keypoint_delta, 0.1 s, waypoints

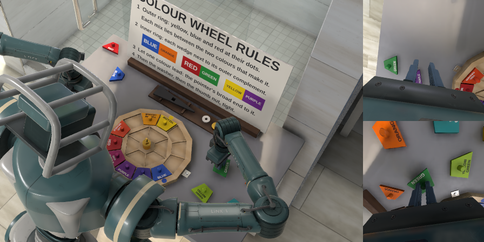R 177 1361 739, 0 100 0, -68 0 -73, 12. L -304 1341 968, 0 100 0, 91 1 -42, 27. Base. Camera 1401, 3 83 55, 100 -4 0

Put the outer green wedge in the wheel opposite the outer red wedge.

R429477532504500499514501502 L500500501
